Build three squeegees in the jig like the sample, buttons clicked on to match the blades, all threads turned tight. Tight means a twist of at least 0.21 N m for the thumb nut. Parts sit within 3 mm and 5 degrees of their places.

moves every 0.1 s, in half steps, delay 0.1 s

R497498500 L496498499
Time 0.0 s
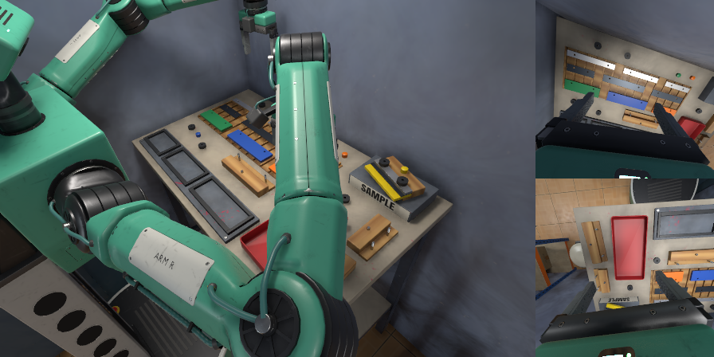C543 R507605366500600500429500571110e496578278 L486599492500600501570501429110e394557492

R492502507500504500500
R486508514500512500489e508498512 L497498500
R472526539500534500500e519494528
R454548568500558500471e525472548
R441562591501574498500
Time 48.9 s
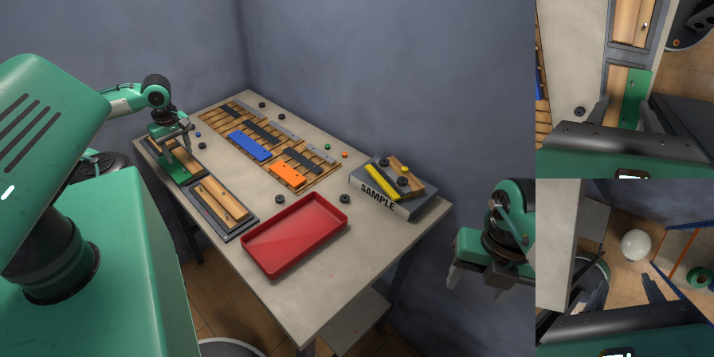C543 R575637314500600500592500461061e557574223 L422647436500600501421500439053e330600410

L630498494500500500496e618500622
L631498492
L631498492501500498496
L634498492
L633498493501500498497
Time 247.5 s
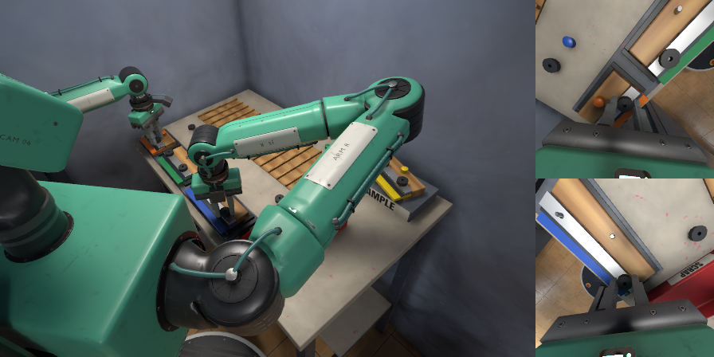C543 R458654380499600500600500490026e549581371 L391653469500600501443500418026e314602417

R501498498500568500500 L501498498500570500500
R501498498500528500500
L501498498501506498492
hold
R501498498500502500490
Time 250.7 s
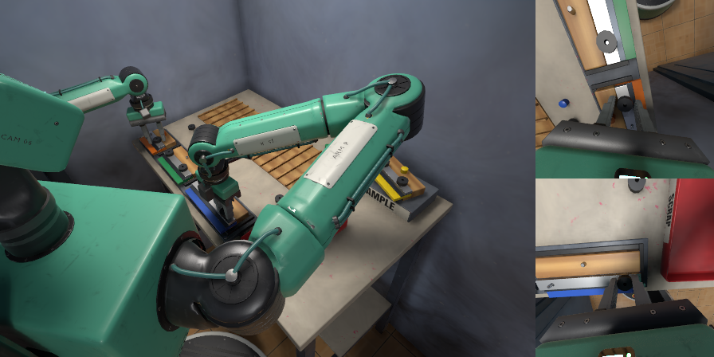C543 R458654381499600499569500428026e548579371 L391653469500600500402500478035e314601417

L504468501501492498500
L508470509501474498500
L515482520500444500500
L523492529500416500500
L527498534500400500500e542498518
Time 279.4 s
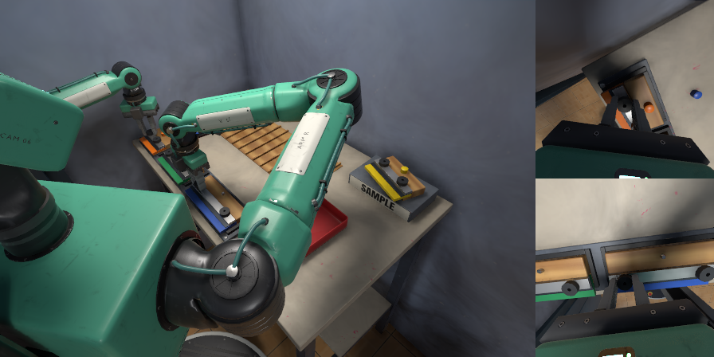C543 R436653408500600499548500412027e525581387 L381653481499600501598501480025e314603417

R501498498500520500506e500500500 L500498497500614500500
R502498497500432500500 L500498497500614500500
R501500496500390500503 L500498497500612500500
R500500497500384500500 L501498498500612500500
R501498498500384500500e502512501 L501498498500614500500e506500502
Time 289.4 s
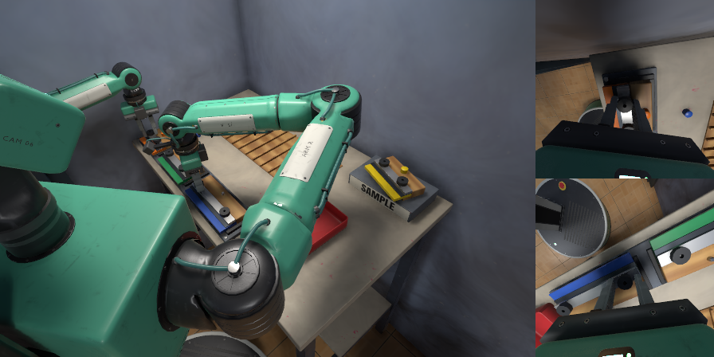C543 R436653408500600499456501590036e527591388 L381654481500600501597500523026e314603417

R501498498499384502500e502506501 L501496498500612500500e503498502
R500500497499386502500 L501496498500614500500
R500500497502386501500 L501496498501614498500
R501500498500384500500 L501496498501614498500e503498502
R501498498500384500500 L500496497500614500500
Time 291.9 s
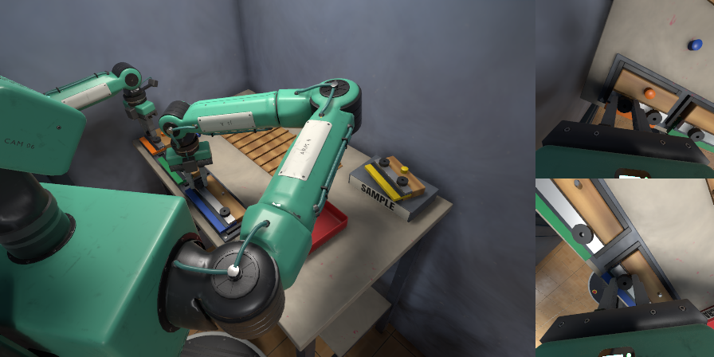C543 R436653408499600499600501501027e526586388 L381654481499600500569501427025e314602417

hold
R502498497500502500500
hold
hold
hold
R500498497500548500500 L500496497500520500500
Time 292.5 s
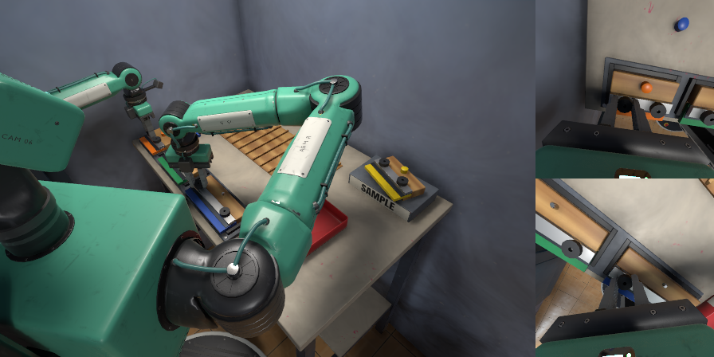C543 R436653408499600499600501490025e526586388 L381654481500600501561501421025e314602417

R500498497500588500500 L500496497500536500500
R500498497500566500500 L500496497500528500500
hold
hold
hold
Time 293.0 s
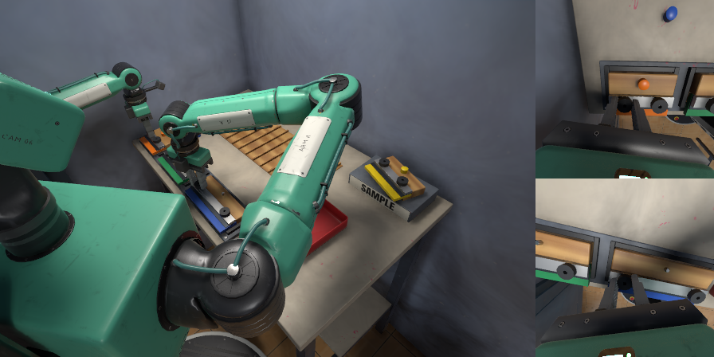C543 R436653408499600499587500451025e526585388 L381654481500600500547501412025e314602417

R500498497500502500510 L500496497500504500510
hold
hold
hold
hold
hold
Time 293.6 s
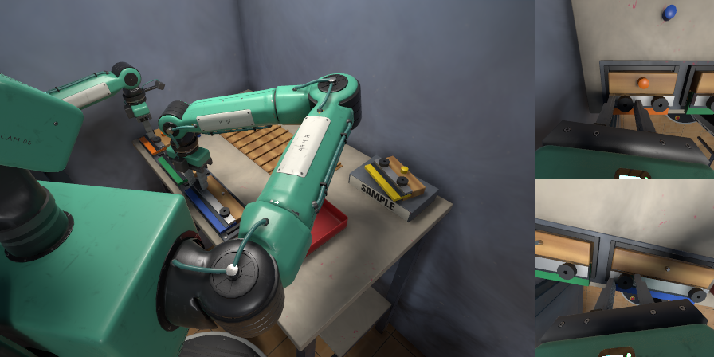C543 R436653408499600499587500450035e526585388 L381654481500600500546500411035e314602416

R502492497 L502492497
R501480498 L502482497
R509470502500498500500 L507470498503504500500
R521468506500492500500 L514464501502510501500
R548476517500480500500 L539470505500530500497
R584488536500466500500 L574484510500558500500
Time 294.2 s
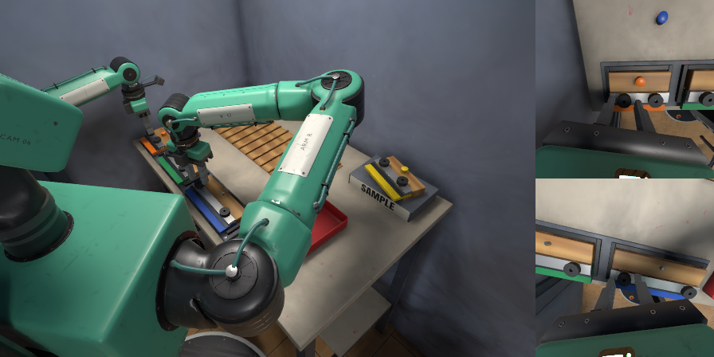C543 R439648409500600499589500454035e530582385 L383648481500600501540501408035e317600418

R612498548500456500497e572512455 L602494517500582500494
R624500553500450500500e574514449 L618498519500594500500
R626498554500448500500e564516451 L618498519503596500500
R624498556501448498500 L607498516503590500500
R624498556501448498497 L581504511503568500500
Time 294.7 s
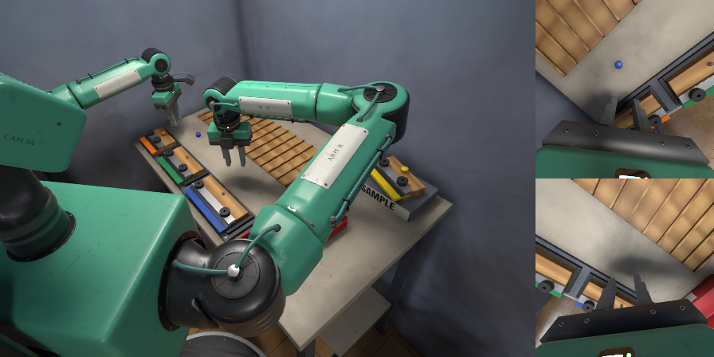C543 R470647424499600499600501496032e549586372 L412647487500600501462501407028e344599426

R624498556501446498500 L546518506501540498500
R623498554502446501500 L518524504501518498500
R622498556500446500500e518512484 L503524500e512508502
R622498556501448498500 L500518497
R622498556503448500500
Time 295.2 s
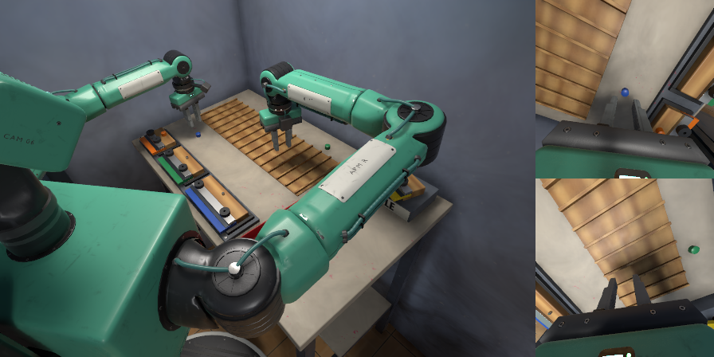C543 R504647440499600499590501544029e558590363 L421652488500600501439501421028e350601427

R620498555503448500500
R614498552501450498500
R589504542501460498500
R553514527501474498500
R523522513501486498500 L497498498
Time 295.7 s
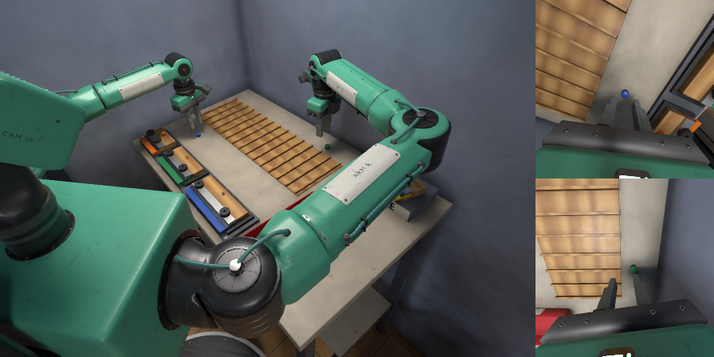C543 R532648453499600500566501575029e558592363 L421653488500600501439501421028e350601427

R506524502
R498518499
R497508498
hold
hold
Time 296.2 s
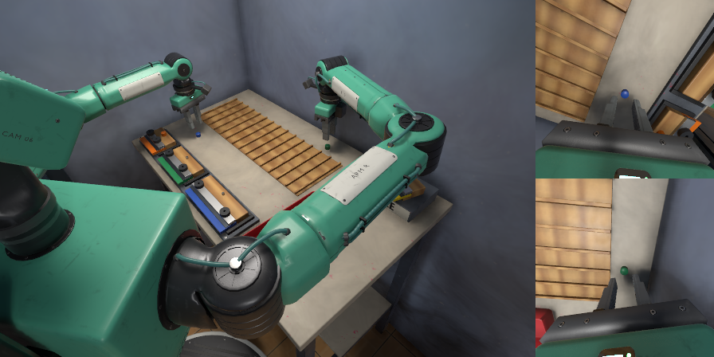C543 R535653455499600500561500579029e558595364 L421653488500600501439501421028e350601427

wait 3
R496498499 L496498499
hold
R496498499
hold
hold
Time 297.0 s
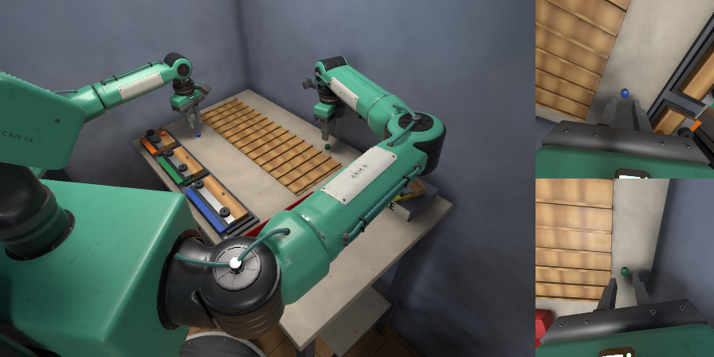C543 R535653455499600500561500579029e558595364 L421653488500600501439501421028e350601427

R498514499 L500516497
R498532499 L500532497
R497542498 L498542499
R497540498 L498540499
R498528499 L497528498500500500500
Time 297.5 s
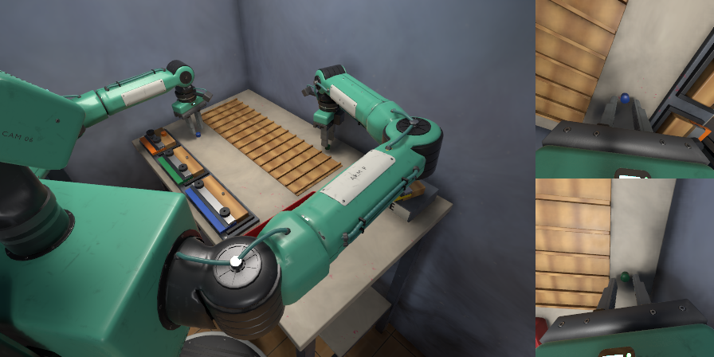C543 R534662455499600500561500579029e558599364 L421661489500600501439501421028e350606427

R498516499500500500493 L497516498500500500494
hold
L500500497
hold
R498498499500500500487 L498498499500500500487
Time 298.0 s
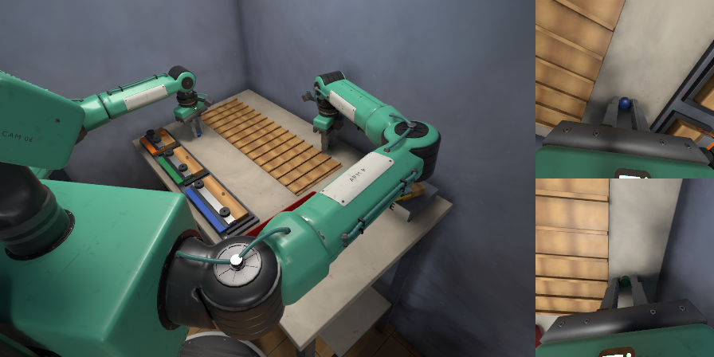C543 R534664455499600500561501579022e557600365 L421664488500600501439501421022e350607427

hold
hold
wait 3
L498480499
L498458496
L499428494e503462502
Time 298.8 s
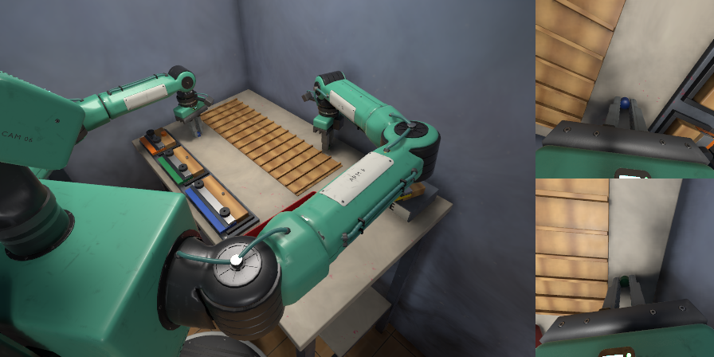C543 R534664455499600500561501579017e557600365 L421661489500600501439501421017e350605427

L502412484
Re495492503 L516430451
L530464417
L540488389
L548496369e493500499
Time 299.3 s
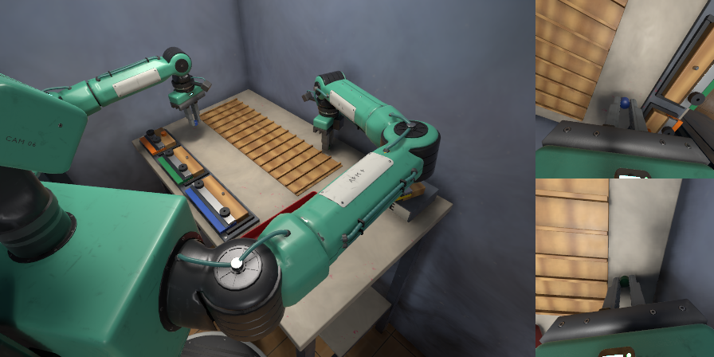C543 R534664455499600500561501579017e557600365 L426645476500600502439502421017e346598426

L550500361497500500500
L551500359
L552500360
L552500360
L550500361e550500504
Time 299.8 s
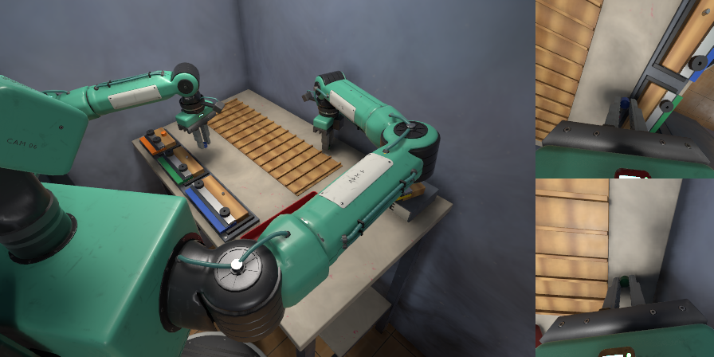C543 R534664455499600500561501579017e557600365 L440645439500600502439501421017e349599427

L550500361e554496502
Re495500506 L549500365
L544500377
L531496412
L515502448
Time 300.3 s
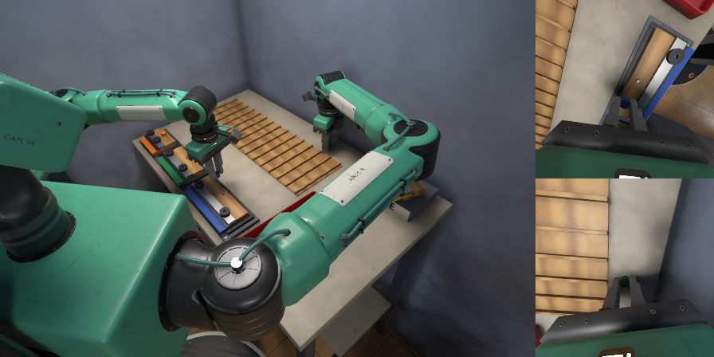C543 R534664455499600500561501579017e557599365 L452645408500600502439501421017e362596427

L506498479
L501498493
hold
hold
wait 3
L498508499
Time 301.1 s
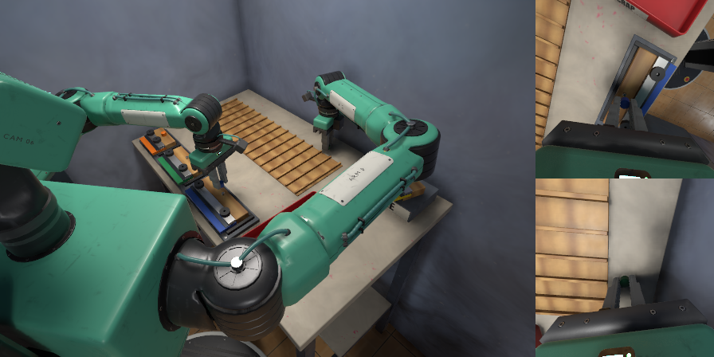C543 R534664455499600500561501579017e557599365 L455645401501600501439501421017e366597427

L498516499
L498522499
L497522498
L497520498
L497516500
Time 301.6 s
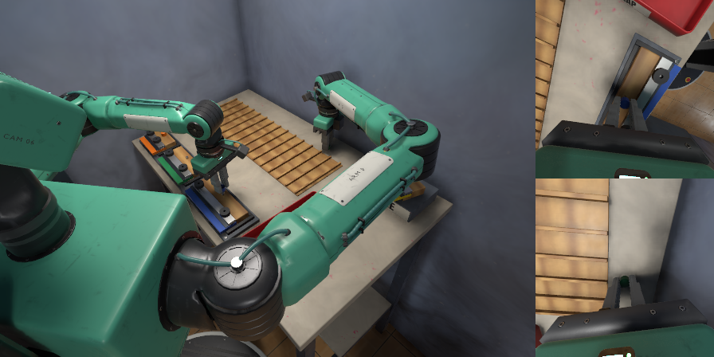C543 R534664455499600500561501579017e557599365 L455651401501600501439501421017e366600427

L497514500
L498514499
L498512499
L498512499
L497514498
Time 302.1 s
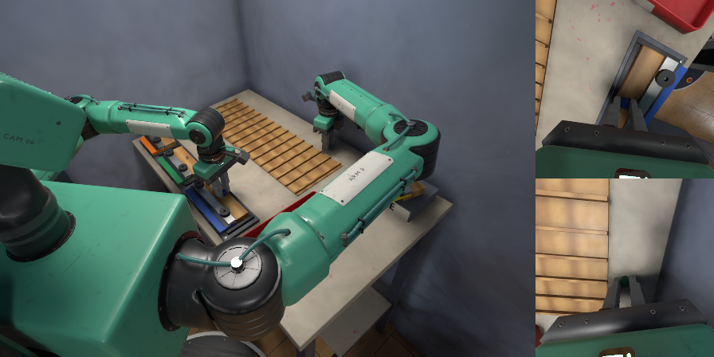C543 R534664455499600500561501579017e557599365 L455654401501600501439501421017e366602427

R498498499 L497520498
L497522498
L498524499
hold
hold
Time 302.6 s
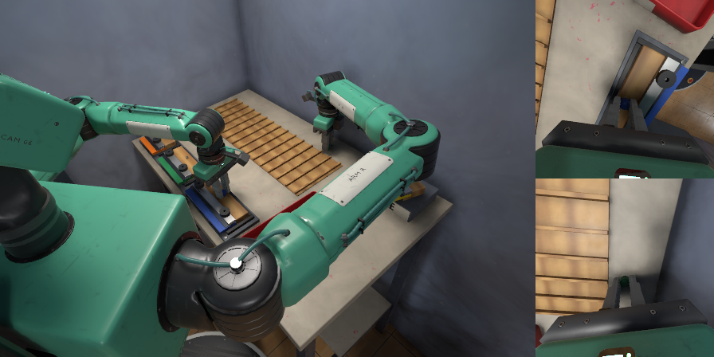C543 R534664455499600500561501579017e557599365 L455655401501600501439501421017e366603427

hold
hold
L496502499500500500510
L497490498500500500509
L498488499
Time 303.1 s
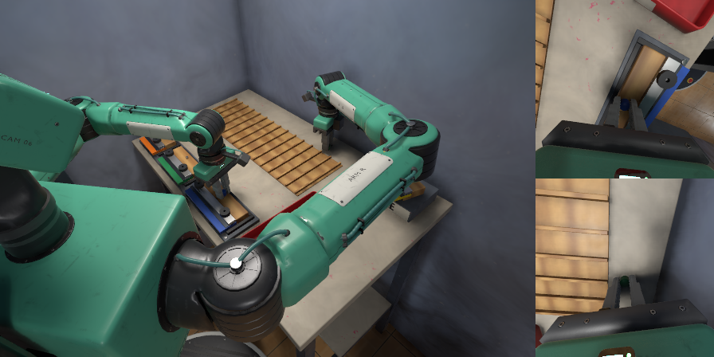C543 R534664455499600500561501579017e557599365 L455655401501600501439501421020e366603427

L497490498
L497486498
L498480499
L498484499
L498490499500500500481
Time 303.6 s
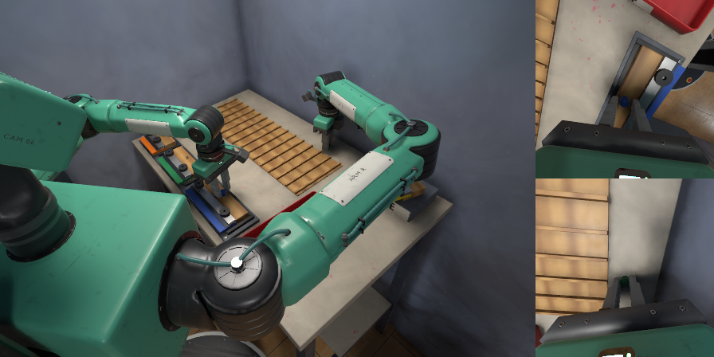C543 R535664455499600500561501579017e557599365 L455652401501600501439501421026e366601427

hold
hold
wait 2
L497500498
L497502498
L498508499
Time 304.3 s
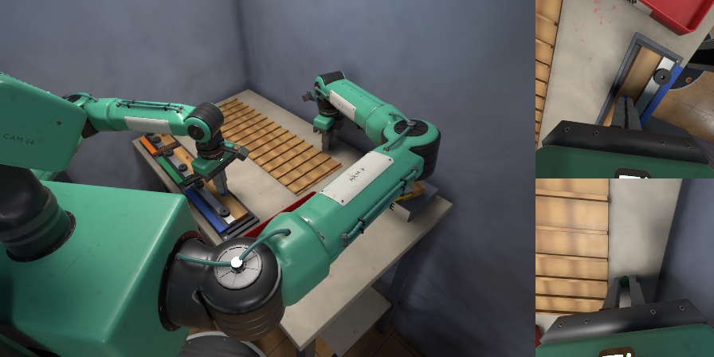C543 R535664455499600500561501579017e557599365 L455651401501600501439501421003e366601427

L498512499
L498516499
L498524499
L497530498
L498534499499500502500
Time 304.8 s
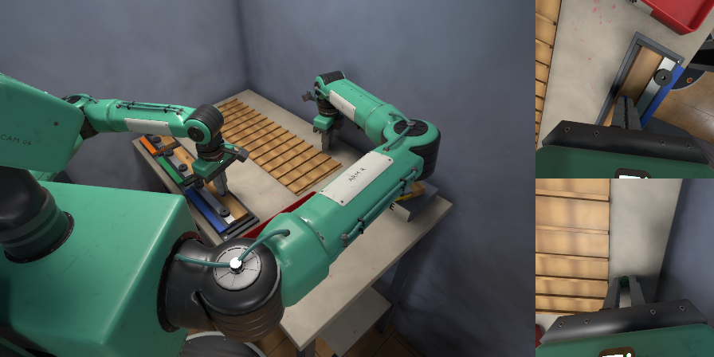C543 R534664455499600500561501579017e557599365 L455652401501600502439502421003e366601427

L498538499
L498542499
hold
hold
L497526498
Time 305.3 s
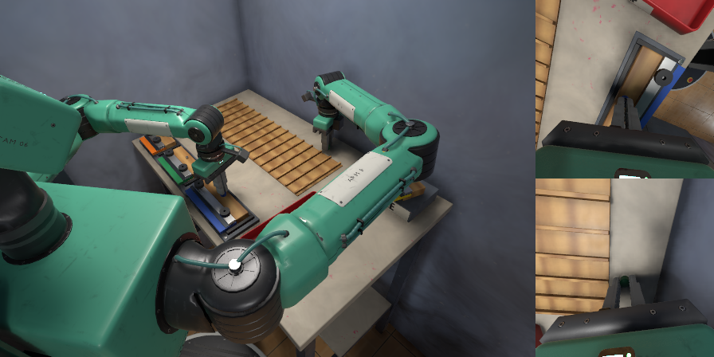C543 R534664455499600500561501579017e557599365 L455652401501600502439502421003e366602427

L497510498
L498502499
L498496499500500500522
L498494499
hold
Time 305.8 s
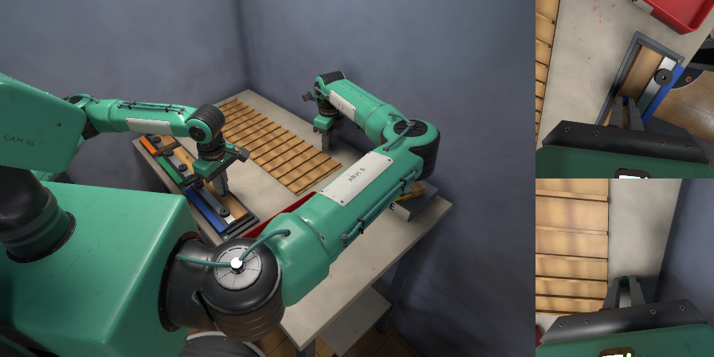C543 R535664455499600500561501579017e557599365 L455652401500600501439501421020e366602427

hold
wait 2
L497500498
L497508498
L498516499
L498512499
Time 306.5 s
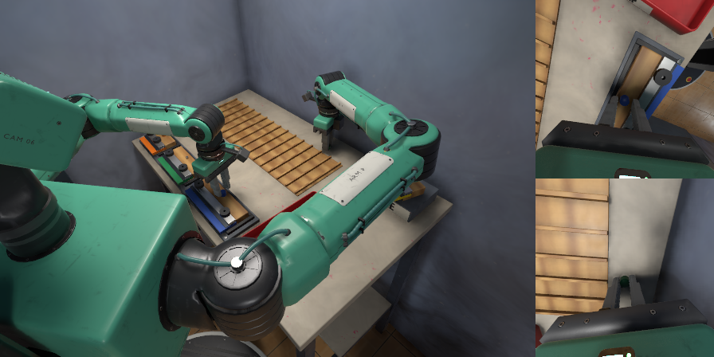C543 R535664455499600500561501579017e557599365 L455652401500600501439501421025e366602427

L498506499500500500497
hold
hold
L497498498500500500484
hold
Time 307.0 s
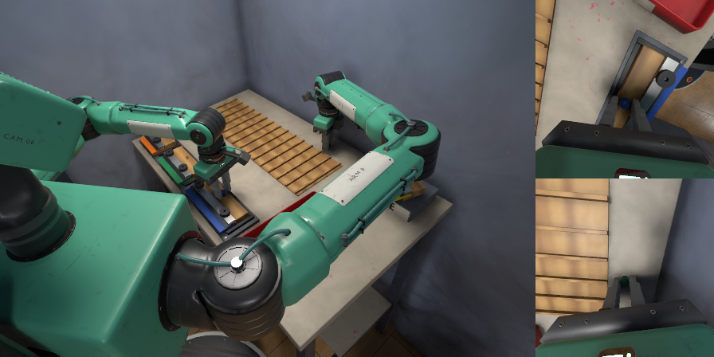C543 R535664455499600500561501579017e557599365 L455654401500600501439501421025e366603427

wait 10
L498496499
hold
hold
hold
hold
hold
hold
R497482498 L498496499501500498510
R497462498 L498496499501500498509
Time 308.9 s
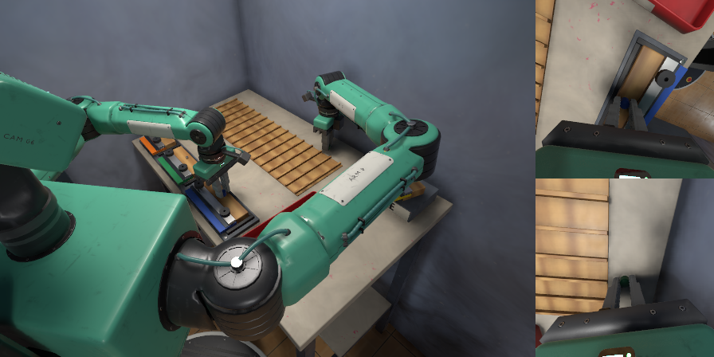C543 R534664455499600500561501579017e557598365 L455654401500600501439501421017e366603427

R497432498 L496496499
R488412498 L496496499
R461428495 L497488498
R428458491 L497476498
R396480489 L490466500
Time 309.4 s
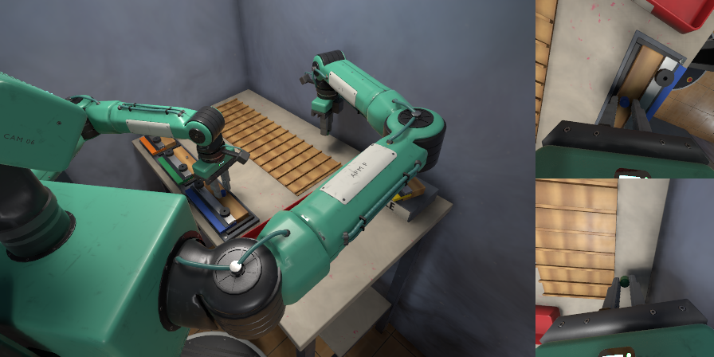C543 R531648455499600500561501579017e557592365 L455653401500600501439501421026e366602427

R373492489 L476458501500500500511
R363498486 L445456502
R362498485e456492542 L412456504500500500521e417476498
R360498486 L393454507e393472494
R363496486 L383450506500500500515
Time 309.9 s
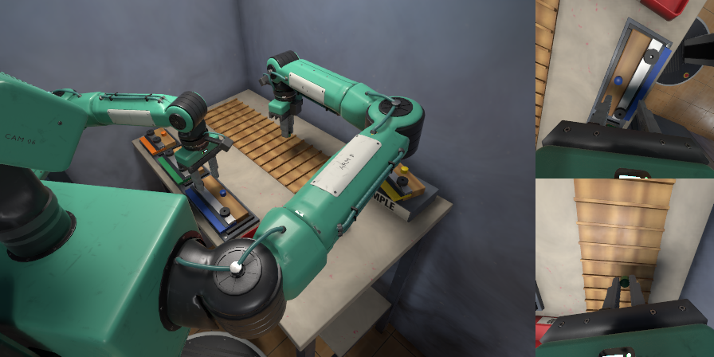C543 R495646451500600500561501579017e546589375 L441641402500600502439502421055e349595427

R363496486 L380448507499500502500
R365498487 L383448506
R363500486 L390452507
R363498486 L401458506
R365496487e411494544 L432472502
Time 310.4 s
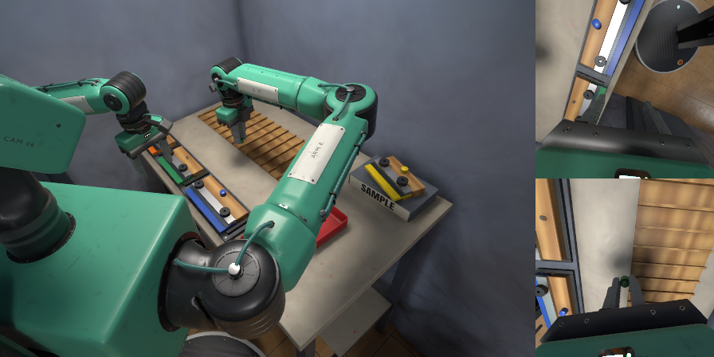C543 R457646447500600499561501579017e526589388 L410628404500600501439501421070e318591418

R368498487e402492542 L464484500
R375498487 L488492498
R388498487
R422498489 L501498498500500500500
R458498492
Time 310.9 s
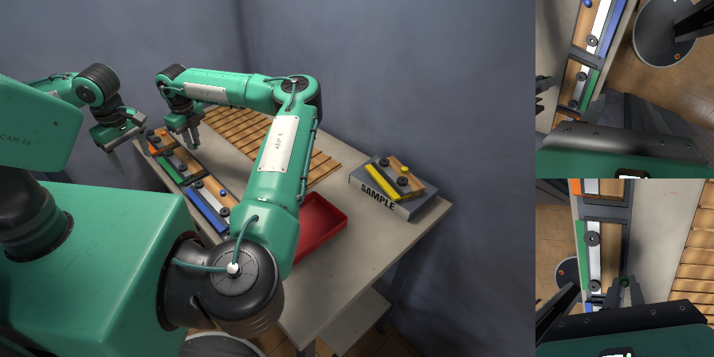C543 R423646444500600499561501579017e503587397 L402625404500600501439501421070e313590416

R485498496
hold
hold
hold
hold
